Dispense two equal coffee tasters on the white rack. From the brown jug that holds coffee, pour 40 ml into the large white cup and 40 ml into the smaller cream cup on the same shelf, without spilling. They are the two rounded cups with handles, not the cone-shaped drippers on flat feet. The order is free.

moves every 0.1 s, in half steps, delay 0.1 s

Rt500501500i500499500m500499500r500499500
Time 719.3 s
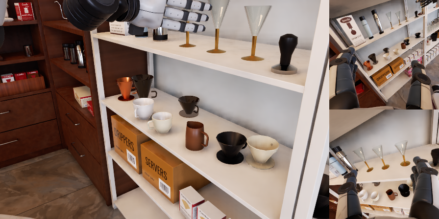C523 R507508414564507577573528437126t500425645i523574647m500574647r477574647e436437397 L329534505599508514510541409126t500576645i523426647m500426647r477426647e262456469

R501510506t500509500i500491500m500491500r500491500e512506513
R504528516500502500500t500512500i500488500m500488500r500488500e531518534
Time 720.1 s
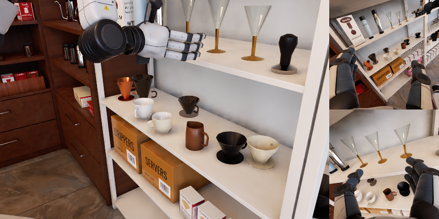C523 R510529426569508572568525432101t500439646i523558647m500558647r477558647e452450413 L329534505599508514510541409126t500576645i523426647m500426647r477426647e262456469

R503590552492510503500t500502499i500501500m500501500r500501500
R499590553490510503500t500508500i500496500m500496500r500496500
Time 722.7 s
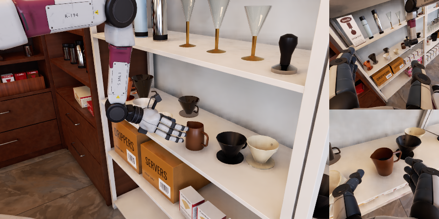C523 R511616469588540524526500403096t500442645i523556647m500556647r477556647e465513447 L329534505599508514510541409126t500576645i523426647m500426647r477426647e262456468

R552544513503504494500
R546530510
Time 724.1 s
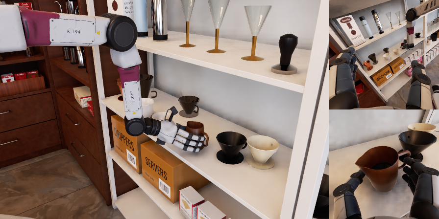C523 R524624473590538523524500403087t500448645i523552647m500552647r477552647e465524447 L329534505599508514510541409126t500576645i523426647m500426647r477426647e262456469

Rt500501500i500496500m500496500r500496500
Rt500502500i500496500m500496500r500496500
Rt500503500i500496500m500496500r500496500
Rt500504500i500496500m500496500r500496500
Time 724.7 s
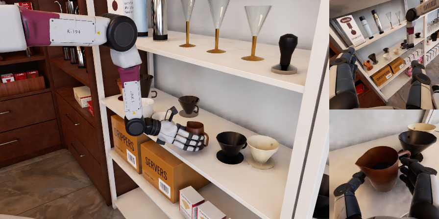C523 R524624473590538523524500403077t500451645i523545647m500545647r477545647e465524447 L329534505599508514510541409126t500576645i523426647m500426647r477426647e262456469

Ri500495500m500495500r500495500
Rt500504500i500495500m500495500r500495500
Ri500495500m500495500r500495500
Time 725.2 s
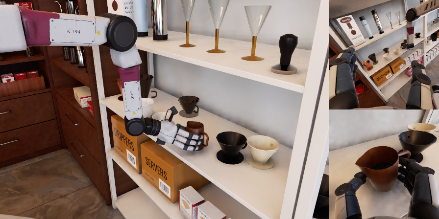C523 R524624473590538523524500403067t500455645i523539647m500539647r477539647e465524447 L329534505599508514510541409126t500576645i523426647m500426647r477426647e262456469

Rt500500501i500495500m500495500r500499500
Rt500499500i500495500m500499500
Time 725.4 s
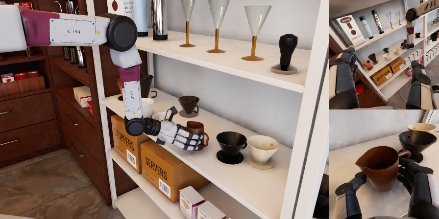C523 R524624473590538523524500403063t500456645i523536647m500537647r477538647e465524447 L329534505599508514510541409126t500576645i523426647m500426647r477426647e262456469

Ri500495500
Rt500505499i500498499m500497499r500497499
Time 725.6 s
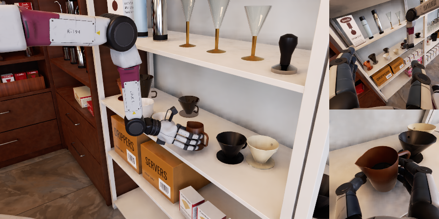C523 R524624473590538523524500403064t500455645i523534647m500536647r477538647e465524447 L329534505599508514510541409126t500576645i523426647m500426647r477426647e262456469

Rt500516498i500494498m500492498r500492498
Rt500525496i500489498m500488498r500488498
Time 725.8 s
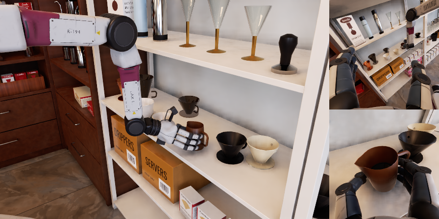C523 R524624473590538523524500403063t500455645i523534647m500536647r477537647e465524447 L329534505599508514510541409126t500576645i523426647m500426647r477426647e262456469

Rt500527495i500487498m500487498r500487498
Rt500527495i500486498m500486498r500486498
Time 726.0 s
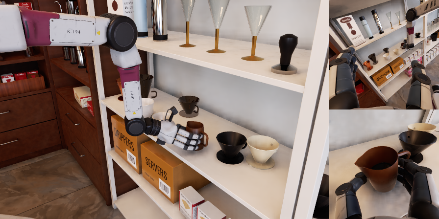C523 R524624473590538523525500403060t500457645i523533646m500535646r477536646e465524447 L329534505599508514510541409126t500576645i523426647m500426647r477426647e262456469

Rm500485498
Ri500486497
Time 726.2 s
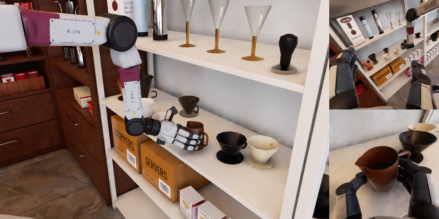C523 R524624473590538523524500403060t500457645i523533647m500535646r477536646e465524447 L329534505599508514510541409126t500576645i523426647m500426647r477426647e262456469

hold
R500498500
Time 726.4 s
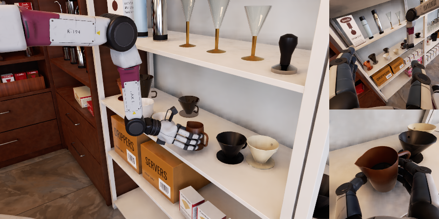C523 R524624473590538523524500403060t500457645i523533647m500534647r477536646e465524447 L329534505599508514510541409126t500576645i523426647m500426647r477426647e262456469

R500488500498500498500
R498476500
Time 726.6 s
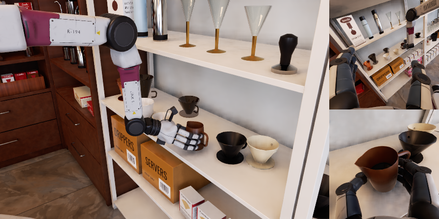C523 R524624473590538523524500403060t500457645i523533647m500534647r477536646e465524447 L329534505599508514510541409126t500576645i523426647m500426647r477426647e262456469

R496460502498500498500
R499448504496500497500
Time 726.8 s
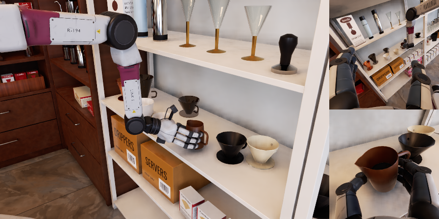C523 R524621473590537522525499403060t500457645i523533647m500534647r477536646e465520446 L329534505599508514510541409126t500576645i523426647m500426647r477426647e262456469

R497436506493500495500e497442504
R493428509493500493500
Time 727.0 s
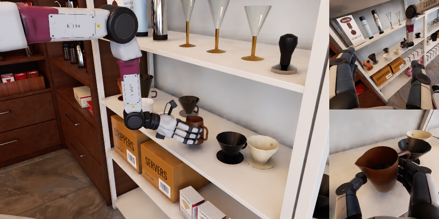C523 R524617473590537522525497403060t500457645i523533647m500534647r477536646e466517446 L329534505599508514510541409126t500576645i523426647m500426647r477426647e262456469

R483426522489502491500
R470434536484502488500
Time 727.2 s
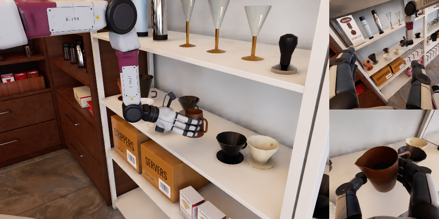C523 R523609474591535521525494403060t500457645i523533647m500534647r477536646e465511447 L329534505599508514510541409126t500576645i523426647m500426647r477426647e262456469

R457450554482500486500
R448470563480500486500
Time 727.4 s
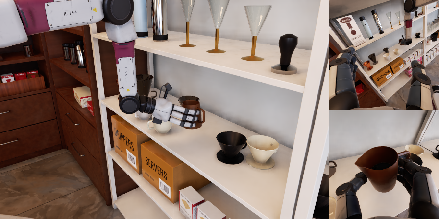C523 R520602478592533519524488404060t500457645i523533647m500534647r477536646e462505449 L329534505599508514510541409126t500576645i523426647m500426647r477426647e262456469

R445488570480500486500
R443498570482500486500
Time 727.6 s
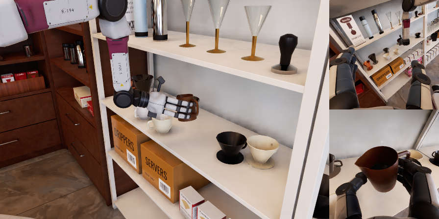C523 R515599484594530517523480405060t500457645i523533647m500534647r477536646e457504454 L329534505599508514510541409126t500576645i523426647m500426647r477426647e262456469

R443504570482500486500
R443504572482500486500
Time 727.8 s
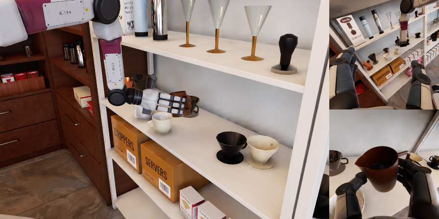C523 R509598491595526515522472407060t500457645i523533647m500534647r477536646e450507459 L329534505599508514510541409126t500576645i523426647m500426647r477426647e262456469

R443504570482500486500
R441506570482500486500
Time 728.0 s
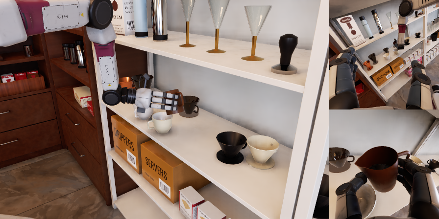C523 R503599499597522513520465409060t500457645i523533647m500534647r477536646e444511464 L329534505599508514510541409126t500576645i523426647m500426647r477426647e262456469

R443506570482500486500
R445506570482498486500
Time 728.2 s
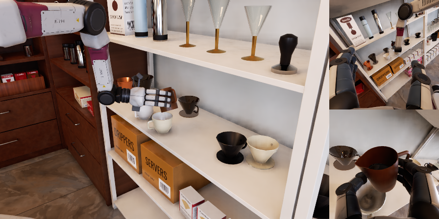C523 R495600508598517511517456412060t500457645i523533647m500534647r477536646e434519469 L329534505599508514510541409126t500576645i523426647m500426647r477426647e262456469

R448504563482498488500
R451504557484498488500
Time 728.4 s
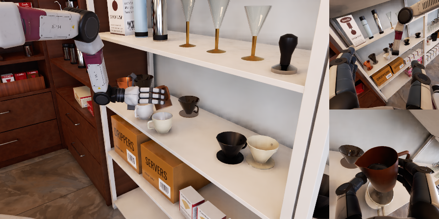C523 R491600514599514510516450415060t500457645i523533647m500534647r477536646e431522470 L329534505599508514510541409126t500576645i523426647m500426647r477426647e262456469

R460502550487498490500
R467502541489500491500
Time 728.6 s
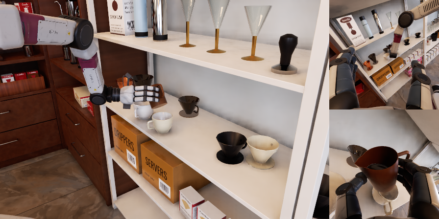C523 R484601521599509510513443419060t500457645i523533647m500534647r477536646e423531471 L329534505599508514510541409126t500576645i523426647m500426647r477426647e262456469

R476502529493500495500
R482502518496498497500
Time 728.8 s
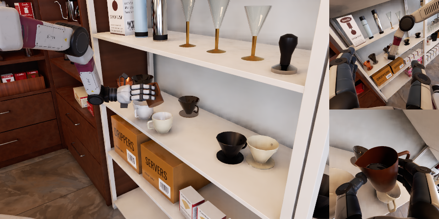C523 R481601525599507509511440421060t500457645i523533647m500534647r477536646e420535471 L329534505599508514510541409126t500576645i523426647m500426647r477426647e262456469

R491500511
hold
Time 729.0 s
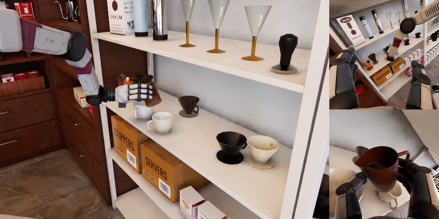C523 R480601527599506509511439421060t500457645i523533647m500534647r477536646e419536471 L329534505599508514510541409126t500576645i523426647m500426647r477426647e262456469

R500498500
hold
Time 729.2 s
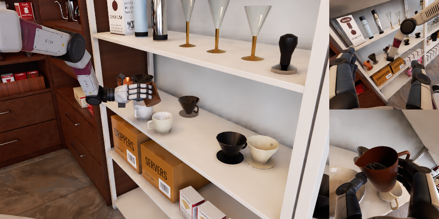C523 R480601527599506509511439422060t500457645i523533647m500534647r477536646e419537470 L329534505599508514510541409126t500576645i523426647m500426647r477426647e262456469

hold
hold
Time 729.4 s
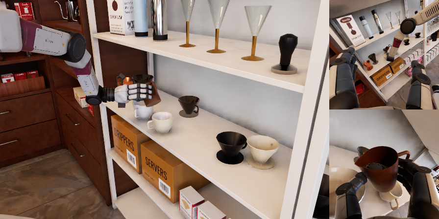C523 R479601527599506510511439422060t500457645i523533647m500534647r477536646e419537471 L329534505599508514510541409126t500576645i523426647m500426647r477426647e262456469

hold
hold
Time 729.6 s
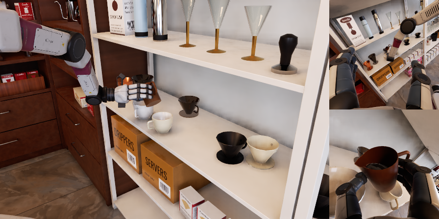C523 R479601527599506510511439422060t500457645i523533647m500534647r477536646e419537471 L329534505599508514510541409126t500576645i523426647m500426647r477426647e262456469

hold
hold
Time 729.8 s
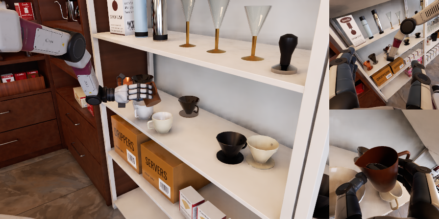C523 R480601527599506510511439422060t500457645i523533647m500534647r477536646e419537471 L329534505599508514510541409126t500576645i523426647m500426647r477426647e262456469

hold
R500498502498504496500
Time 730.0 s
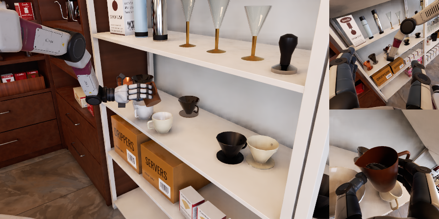C523 R480601527599506510511439422060t500457645i523533647m500534647r477536646e419537471 L329534505599508514510541409126t500576645i523426647m500426647r477426647e262456469

R500498502497506492500
R500498500495504493500
